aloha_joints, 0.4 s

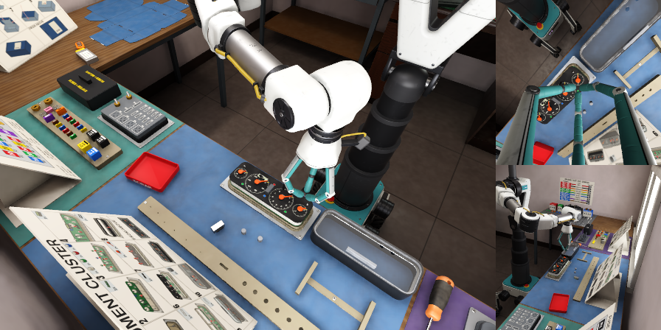R joints 76 34 -87 103 -103 88 -125, 450 -51 127, 0 0 -100, 97 24 0, 8, tips 0 -13 198, 8 4 197, -9 5 197. Torso joints 397. Base. Camera 811 62 684, -49 -38 -79, -62 78 0
[1.333, 0.592, -1.514, 1.795, -1.800, 1.539, -2.186, 0.05, 0.000, -0.013, 0.198, 0.008, 0.004, 0.197, -0.009, 0.005, 0.197, 0.397, 0.000, 0.000, 0.000]

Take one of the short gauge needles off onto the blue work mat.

[1.246, 0.580, -1.566, 1.736, -1.888, 1.443, -2.238, 0.12, 0.000, -0.017, 0.199, 0.015, 0.009, 0.199, -0.015, 0.009, 0.199, 0.397, 0.000, 0.000, 0.000]
